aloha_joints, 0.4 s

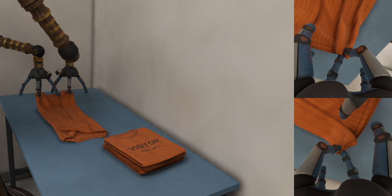R joints 26 37 -75 74 36 -88 5, 664 -73 894, -3 -2 -100, 79 62 -4, 0, tips 0 -21 177, 115 0 177, 1 -2 177, -116 0 177. L joints 40 46 -113 100 44 -81 111, 486 33 895, -3 -2 -100, -78 -62 3, 0, tips 0 16 177, 115 0 177, -1 -4 179, -115 0 177. Torso joints 614. Base. Camera -888 -1378 1489, 87 39 -30, 43 -90 7
[0.706, 0.810, -1.966, 1.751, 0.770, -1.410, 1.937, 0.00, 0.000, 0.016, 0.177, 0.115, 0.000, 0.177, -0.001, -0.004, 0.179, -0.115, 0.000, 0.177, 0.448, 0.652, -1.309, 1.285, 0.628, -1.529, 0.079, 0.00, 0.000, -0.021, 0.177, 0.115, 0.000, 0.177, 0.001, -0.002, 0.177, -0.116, 0.000, 0.177, 0.614, 0.000, 0.000, 0.000]

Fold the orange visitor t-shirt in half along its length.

[0.688, 0.811, -1.943, 1.779, 0.787, -1.449, 1.956, 0.00, 0.000, -0.011, 0.159, 0.115, 0.000, 0.177, 0.000, 0.038, 0.143, -0.115, 0.000, 0.177, 0.495, 0.659, -1.339, 1.345, 0.640, -1.572, 0.082, 0.00, 0.000, 0.004, 0.161, 0.116, 0.000, 0.177, 0.000, -0.039, 0.145, -0.115, 0.000, 0.177, 0.614, 0.000, 0.000, 0.000]
